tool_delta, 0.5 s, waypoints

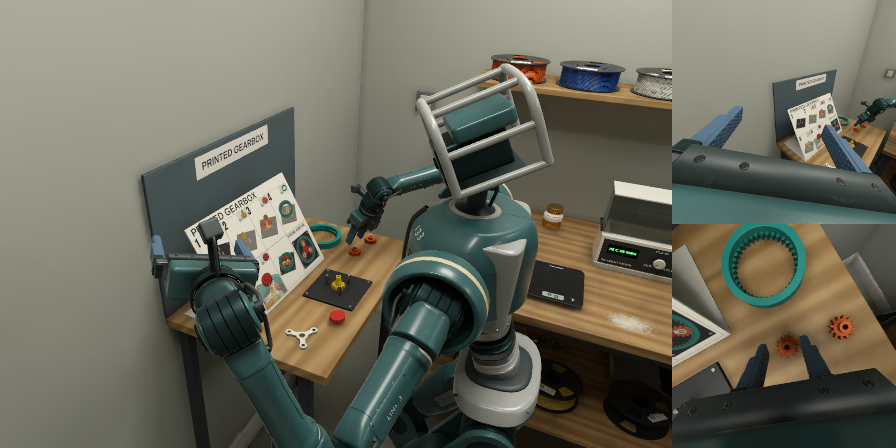R 81 771 1369, -29 92 28, 68 -1 73, 44. L -193 381 636, -39 7 92, 90 24 36, 110. Base. Camera 1653, 1 47 88, 100 -3 0

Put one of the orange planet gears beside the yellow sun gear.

R495501514500500501490 L500500500 B500500500
